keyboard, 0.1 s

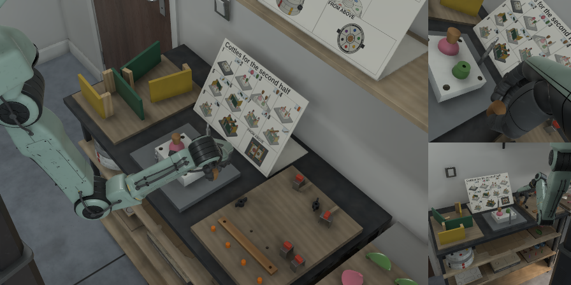R -3 1305 1109, 1 100 1, 32 -1 95, 22, tips 20 34 148, 31 75 150, 8 75 150, -13 52 67. Camera 1434, 0 73 69, 100 0 0

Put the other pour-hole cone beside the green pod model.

> a14 r4 w18 e2 x15
